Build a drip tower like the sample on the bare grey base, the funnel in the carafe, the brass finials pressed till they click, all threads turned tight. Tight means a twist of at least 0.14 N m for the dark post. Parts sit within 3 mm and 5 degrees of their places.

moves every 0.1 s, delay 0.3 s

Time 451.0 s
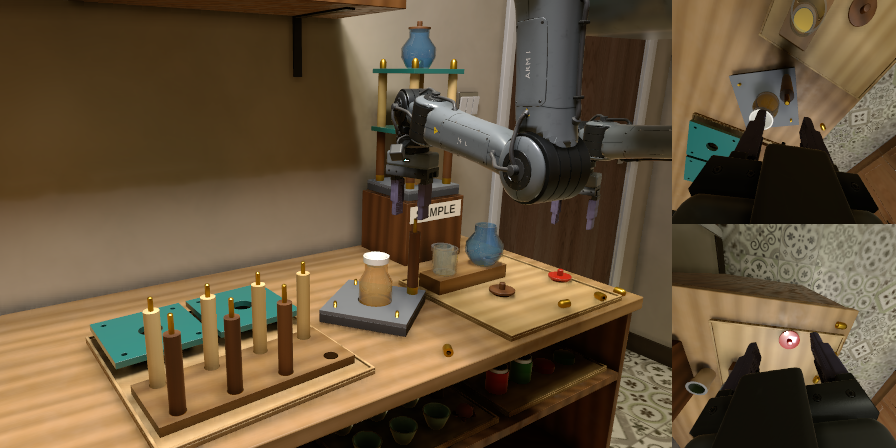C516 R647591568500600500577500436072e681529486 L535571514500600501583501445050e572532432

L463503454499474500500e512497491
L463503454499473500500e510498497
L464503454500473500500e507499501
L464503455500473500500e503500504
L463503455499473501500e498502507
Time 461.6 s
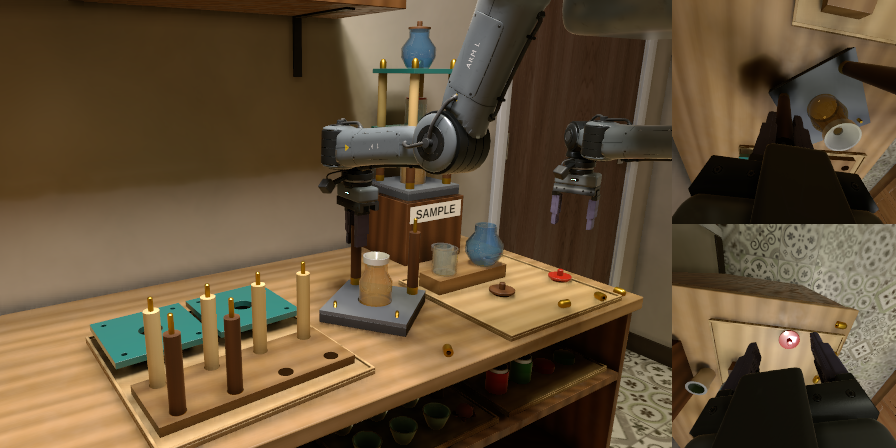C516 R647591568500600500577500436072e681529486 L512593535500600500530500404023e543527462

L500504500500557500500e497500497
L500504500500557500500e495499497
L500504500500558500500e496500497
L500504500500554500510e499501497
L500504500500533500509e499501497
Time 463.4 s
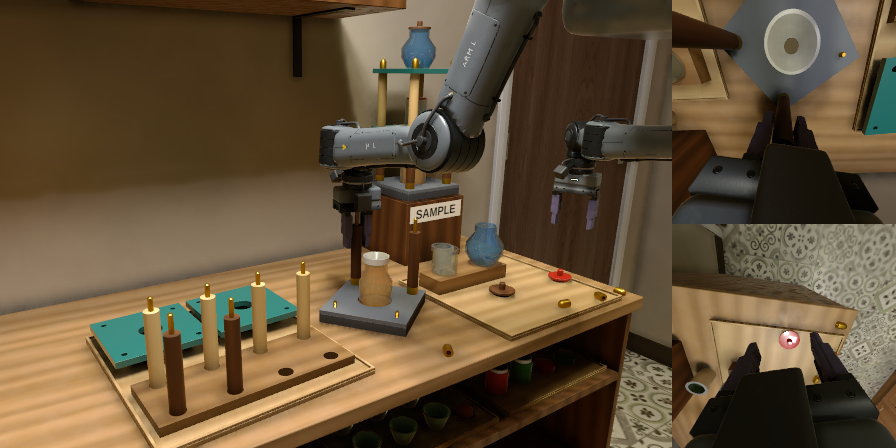C516 R647591568500600500577500436072e681529486 L512594535500600500414500449032e546528460

L500500500500444500500
L501500500500444500500
L500500500500444501500
L500500500500444501500
L500500501500444500500
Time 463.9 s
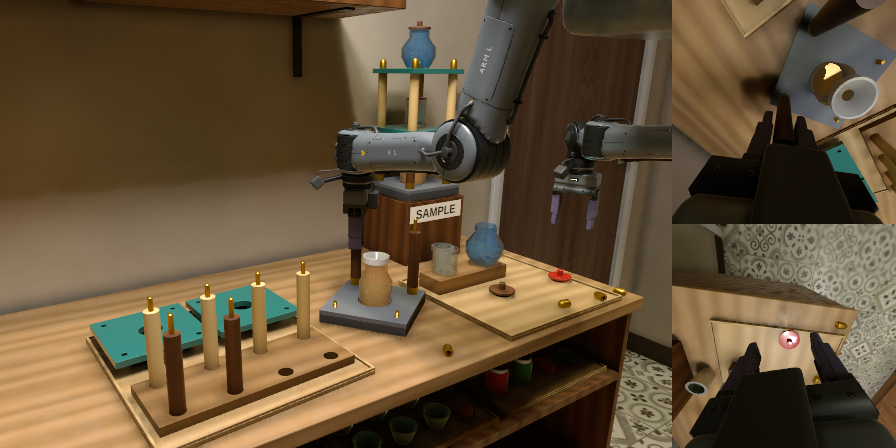C516 R647591568500600500577500436072e681529486 L512594535500600500505500400032e553530457

L500501501500444500500
L500500500500444501500
L500500500500444501500
L499500500500444500500
L499500501501444500500
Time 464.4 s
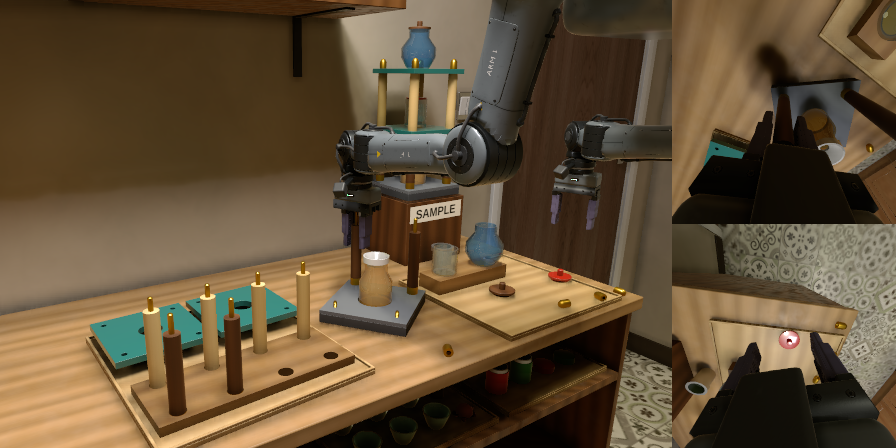C516 R647591568500600500577500436072e681529486 L512594535500600500591500458032e556531456

L500500500500444501500
L500500499500444500500
L499500500500444500500e501497512
L500500500500444500500
L501500501500444500500
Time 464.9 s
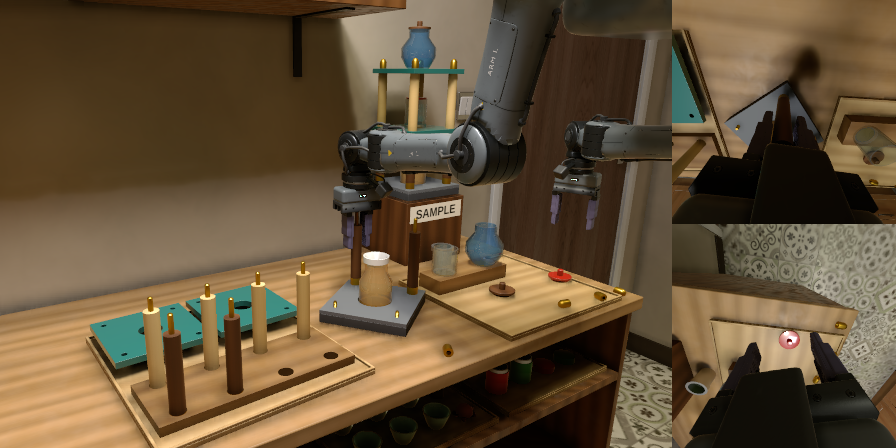C516 R647591568500600500577500436072e681529486 L512594535500600500580500561032e558530458

L500500499500444500500
L499500499500444500500
L499500500500444500500
L500500500499444500500
L501500500499444500500e501496512
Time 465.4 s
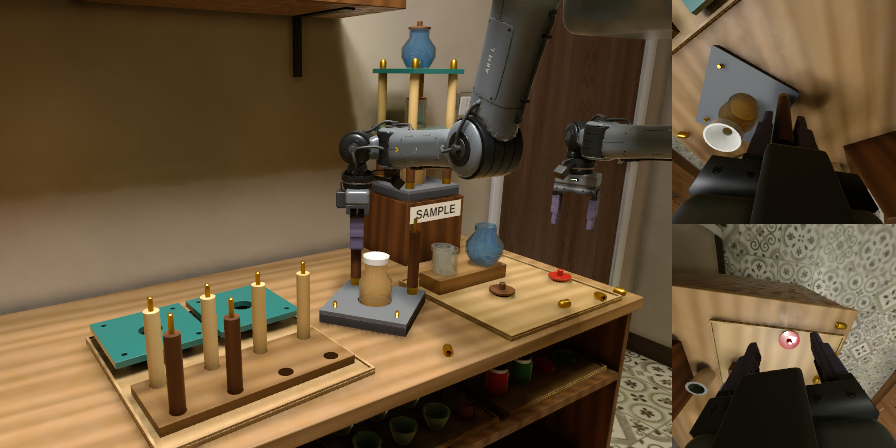C516 R647591568500600500577500436072e681529486 L512594535500600501483499599032e559528466

L500500500500444500500e499500501
L500501498500444500500e499501497
L500500500500443500500e500500499
L500500501500443500500e500500500
L500500500500448500468e501500501
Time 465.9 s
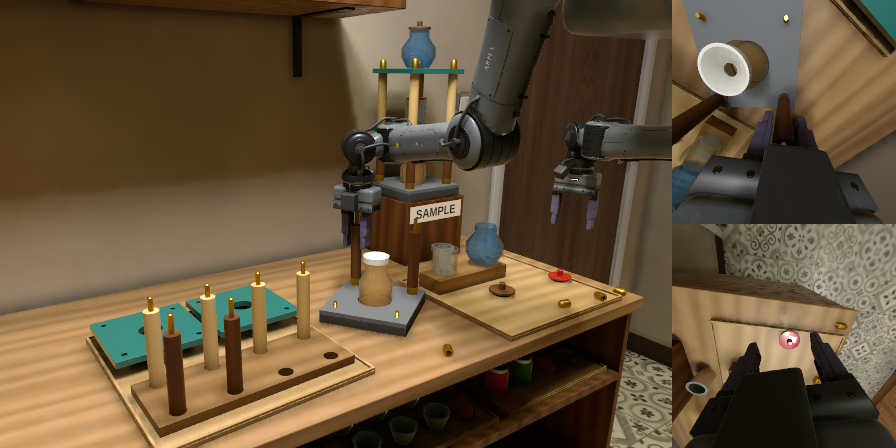C516 R647591568500600500577500436072e681529486 L512594534500600500405500531032e560527471

L500500499500468500500
hold
hold
L500500500500500500500
hold
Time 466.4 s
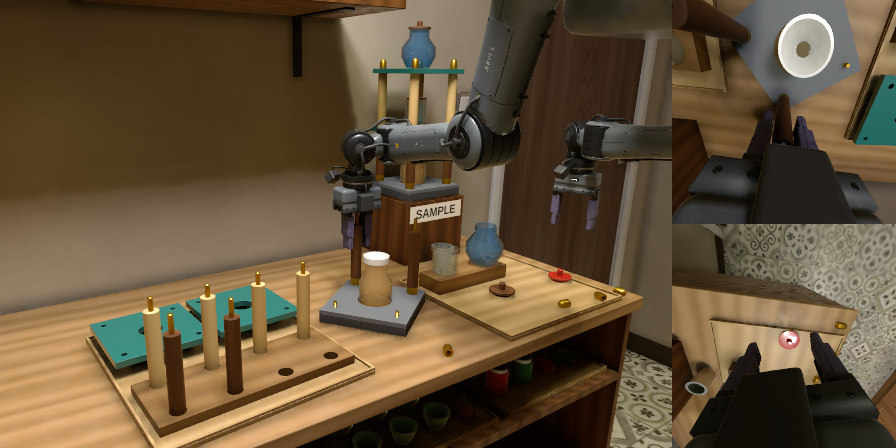C516 R647591568500600500577500436072e681529486 L512594534500600500413500451026e560526472

hold
hold
L500500500500524500500
L500500500500549500500
L500500500500556500500
L500500500499557500500
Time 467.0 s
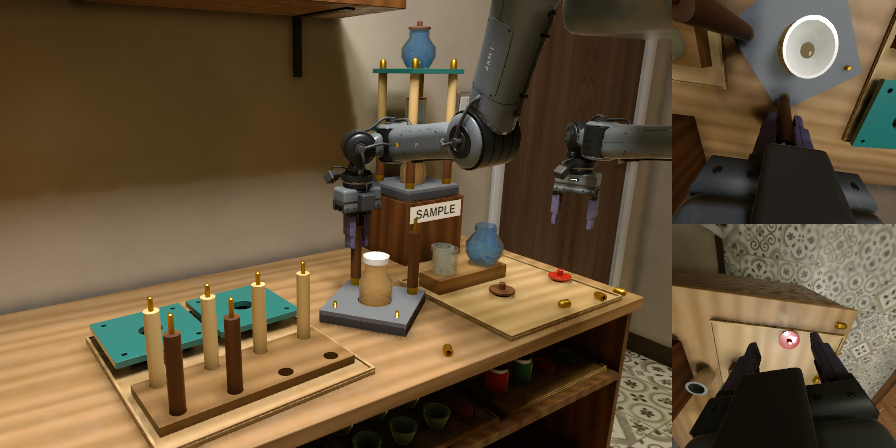C516 R647591568500600500577500436072e681529486 L512594534500600500411500455023e560527470

L500500500499557501500
L500500500499557501500
L500500500499557501500
L499500500499557501500
L499500500499556501500
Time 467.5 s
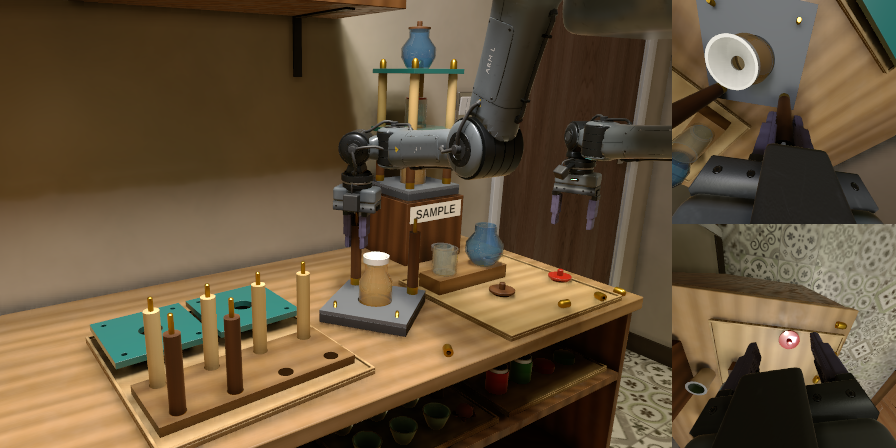C516 R647591568500600500577500436072e681529486 L512594535500600501418500557023e558530461

L499500500500556501500
L500500500500556501500
L500500501500556501500
L500500501500556501500
L500500501500556501500
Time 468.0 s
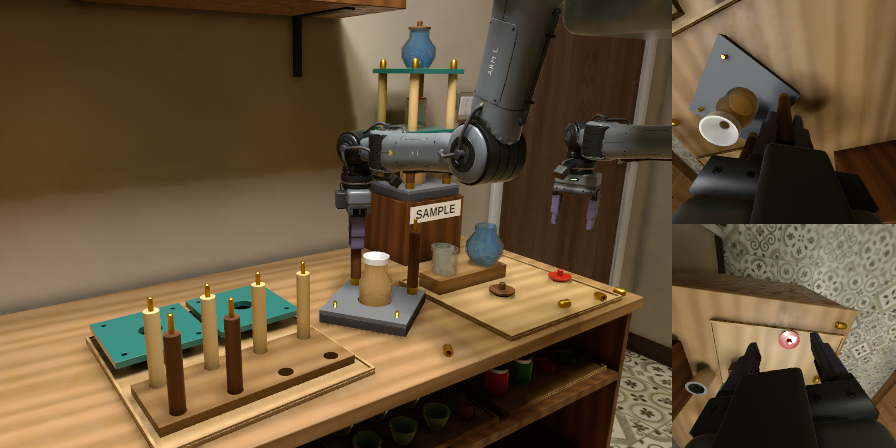C516 R647591568500600500577500436072e681529486 L512594535501600500513500599023e558530457

L500500501500556501500
L500500501501556501500
L500500501501556501500
L500500501501556501500
L500500501501556500500e487497504
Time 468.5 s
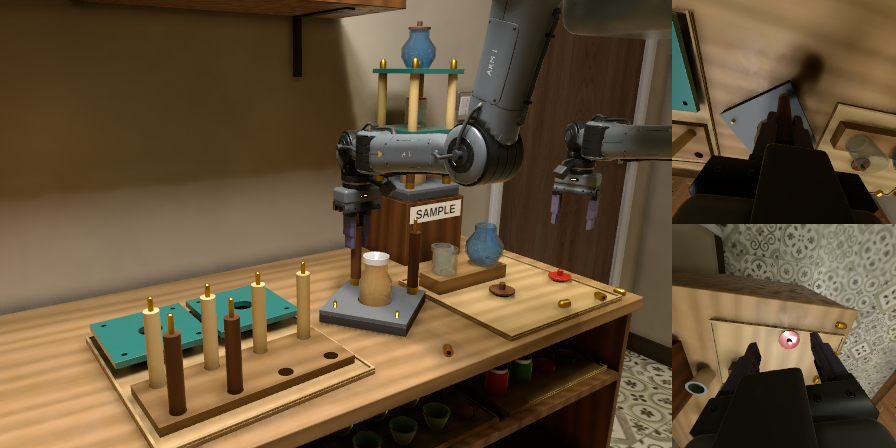C516 R647591568500600500577500436072e681529486 L512594535500600499594500535023e555530456

L500500501500557500500
L500500501500557500500
L500500500501556500500
L500500500500556500500
L500500501500556500500
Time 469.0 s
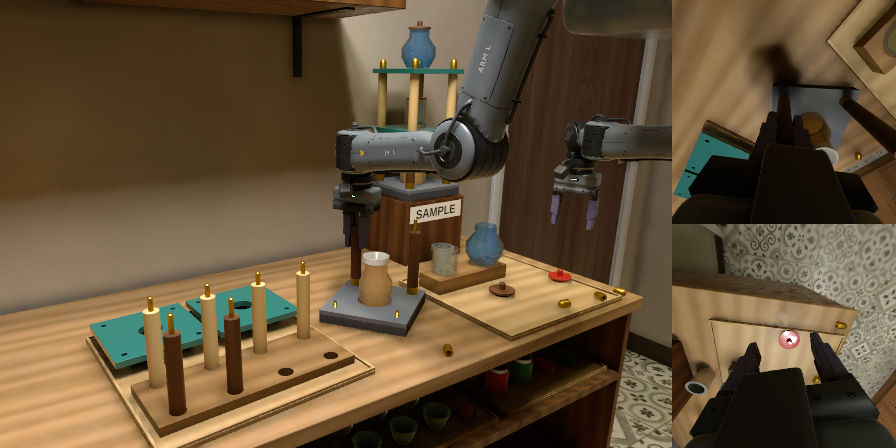C516 R647591568500600500577500436072e680529486 L512594535500600500574500433023e549528459

L500500500500556500500e485496501
L500500500500556501500e496500499
L500500500500557500500e498501499
L500500500500557500500e500500498
L500500500500557500500e501500498
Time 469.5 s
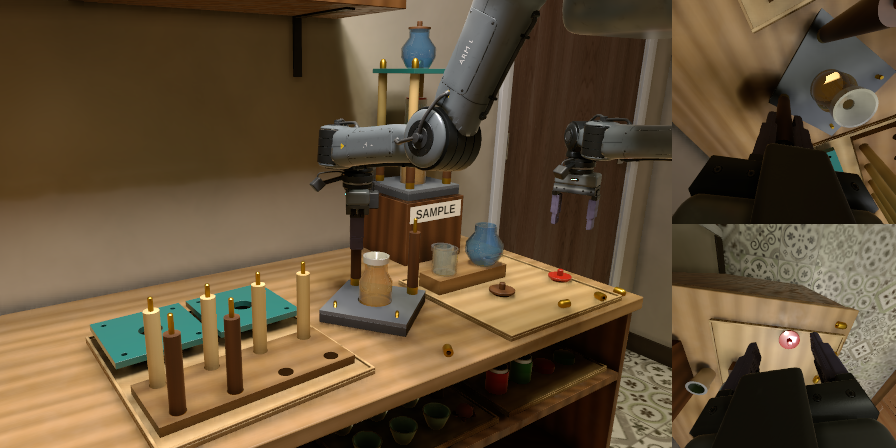C516 R647591568500600500577500436072e681529486 L512594534500600500465500406023e541526461

L500500500500552500510e499501499
L500500500500532500509
L500500500500511500500
hold
hold
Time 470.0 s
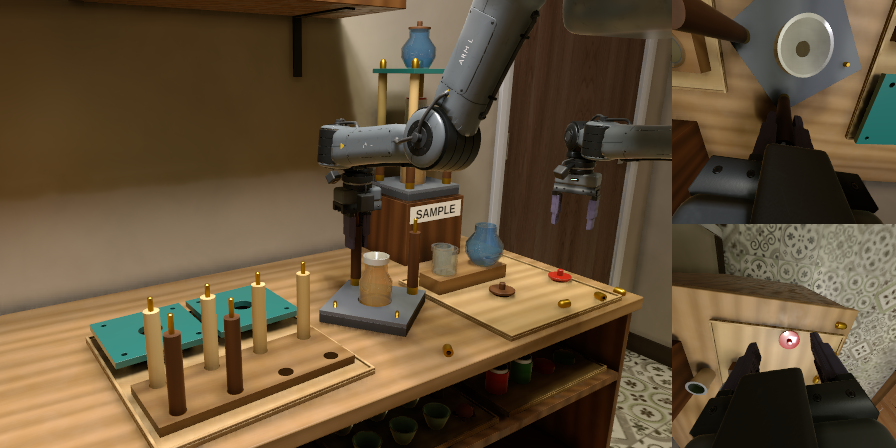C516 R647591568500600500577500436072e681529486 L512594534500600500405500469023e540526461

hold
hold
hold
L500500500500476500500e514505497
L500500500500452500500
L502501500500444500500
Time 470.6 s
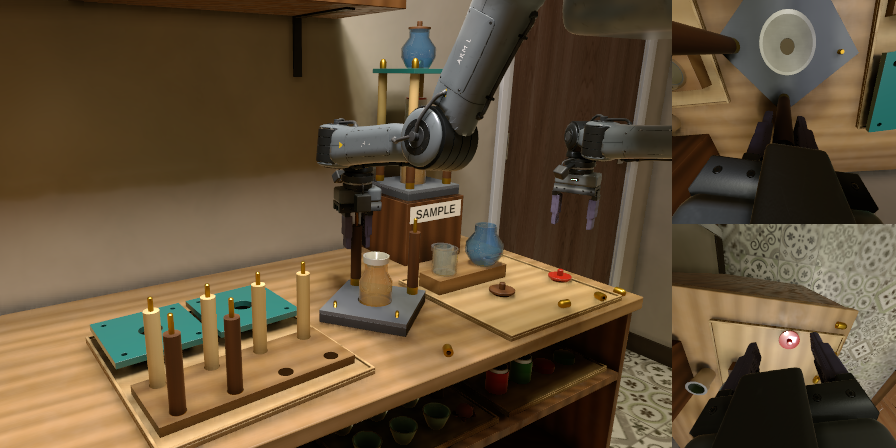C516 R647591568500600500577500436072e681529486 L512594534500600500404500473032e540526461

L500500500500443501500
L500500500500443501500
L500500500500444501500
L500500500501444500500
L500500500501444500500
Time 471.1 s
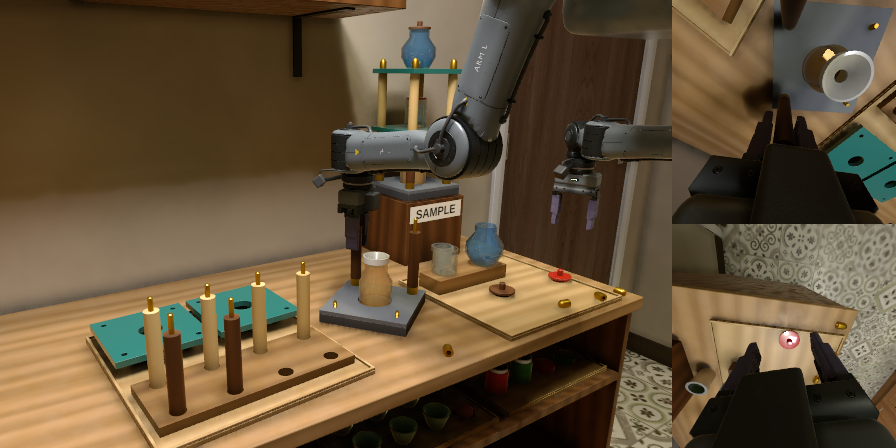C516 R647591568500600500577500436072e681529486 L512594535500600500473500404032e550529458

L500500500500444501500
L500500501500444501500
L500500500500444500500
L500500500500444500500
L500500501500444500500
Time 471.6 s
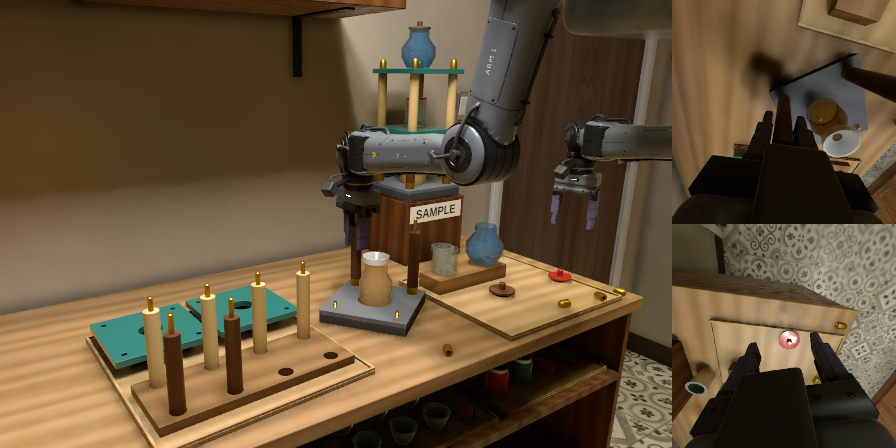C516 R647591568500600500577500436072e681529486 L512594535499600500573501431032e555530456

L499500500500444500500
L499500500500444500500
L499500500500444500500
L500499500500444500500
L500500500500444500500
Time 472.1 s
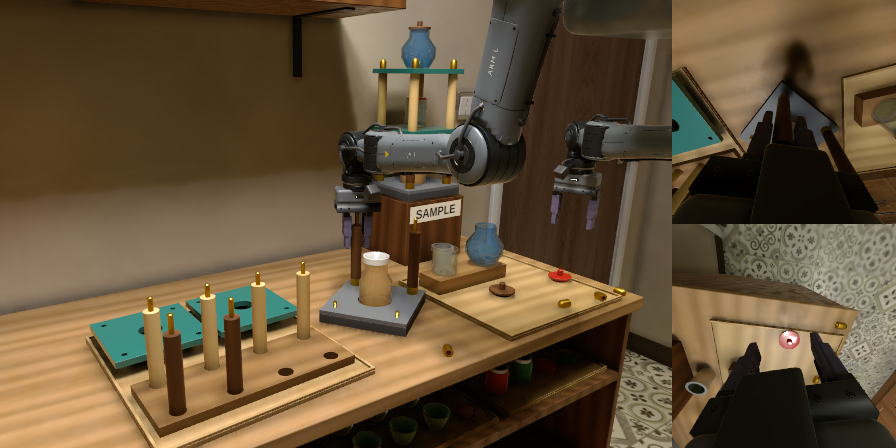C516 R647591568500600500577500436072e681529486 L512594535500600500595500532032e557530457

L500500500500444500500
L500500500500444500500e500497515
L500500500500444500500
L500500500499444500500
L499500500499444500500
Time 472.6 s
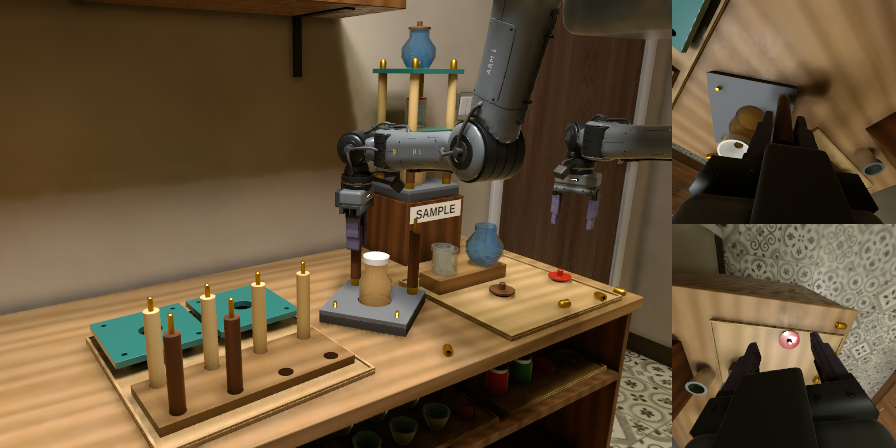C516 R647591568500600500577500436072e681529486 L512594535500600501505499600032e558529462

L499500500500444501500
L501500500500444500500e504495512
L501500499500444500500e500498503
L499500498499444500500e499500500
L500500500500444500500e499500501
